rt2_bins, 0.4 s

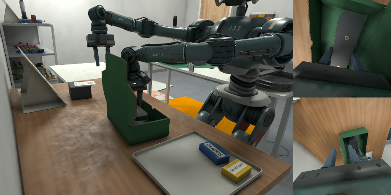R 625 -178 240, 0 26 -97, -100 0 0, 37. L 565 -3 89, -1 -1 -100, 100 1 -1, 55. Base. Camera 859 675 399, -44 -83 -34, -89 46 3

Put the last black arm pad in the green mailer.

0 128 128 128 128 128 128 169 130 128 95 128 128 128 150 128 128 128
